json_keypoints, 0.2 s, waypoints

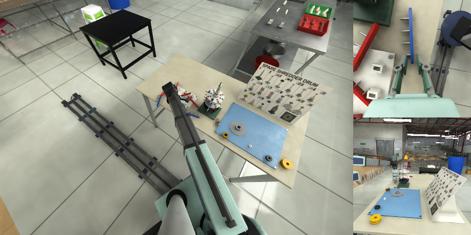R 295 612 16, 29 -41 -86, -82 -58 0, 23. Base. Camera -10 226 783, 26 42 -87, 85 -53 0
{"arm": {"points": [260.0, 661.3, 119.7, 312.5, 624.2, 16.1, 277.2, 599.3, 16.1]}, "base": [0.0, 0.0, 0.000]}

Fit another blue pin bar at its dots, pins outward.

{"arm": {"points": [260.1, 660.8, 117.0, 312.7, 624.0, 13.3, 277.4, 599.1, 13.3]}, "base": [0.4, 0.2, 0.000]}
